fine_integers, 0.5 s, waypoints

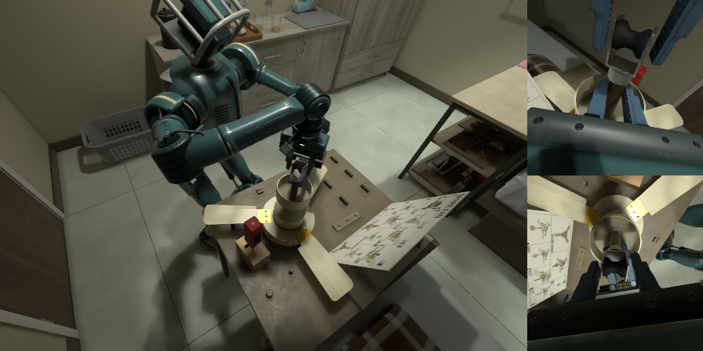R 469 -202 1110, 2 1 -100, -100 -4 -2, 46. L 470 -196 1043, 4 -95 -31, -100 -4 0, 22. Base. Camera 558 -655 1607, -25 59 -77, 90 44 4
46894,-20192,110977,-22566,21636,-97,4649,46963,-19639,104285,14770,-14173,10702,2199,0,0,0

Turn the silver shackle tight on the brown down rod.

46905,-20229,110948,-30417,7435,-130,4649,46946,-19638,104287,14776,-14180,10689,0,6,11,2
